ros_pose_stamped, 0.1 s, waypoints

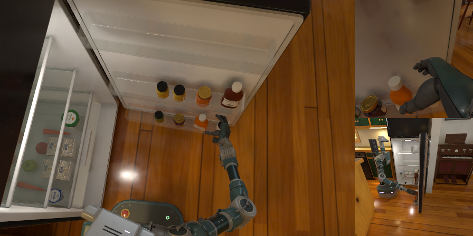R 620 -306 337, 43 59 -68, 86 -49 12, 94, tips 15 -6 124, 21 102 125, 4 104 125, -12 101 122, -28 101 104. Camera 169 -164 1827, 30 3 -95, 9 -100 0
pose: {position: {x: 0.6197, y: -0.3056, z: 0.3366}, orientation: {x: -0.781, y: -0.480, z: -0.370, w: 0.150}}
gripper: {position: 0.0937}
thumb: {thumb_x: 0.0154, thumb_y: -0.0060, thumb_z: 0.1245}
index: {index_x: 0.0212, index_y: 0.1018, index_z: 0.1252}
middle: {middle_x: 0.0040, middle_y: 0.1037, middle_z: 0.1251}
ring: {ring_x: -0.0123, ring_y: 0.1014, ring_z: 0.1220}
little: {little_x: -0.0279, little_y: 0.1012, little_z: 0.1040}

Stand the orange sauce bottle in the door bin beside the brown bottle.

pose: {position: {x: 0.6336, y: -0.2896, z: 0.3190}, orientation: {x: -0.781, y: -0.480, z: -0.370, w: 0.150}}
gripper: {position: 0.0823}
thumb: {thumb_x: 0.0154, thumb_y: -0.0010, thumb_z: 0.1245}
index: {index_x: 0.0212, index_y: 0.0958, index_z: 0.1252}
middle: {middle_x: 0.0040, middle_y: 0.0952, middle_z: 0.1251}
ring: {ring_x: -0.0123, ring_y: 0.0959, ring_z: 0.1220}
little: {little_x: -0.0279, little_y: 0.0957, little_z: 0.1067}
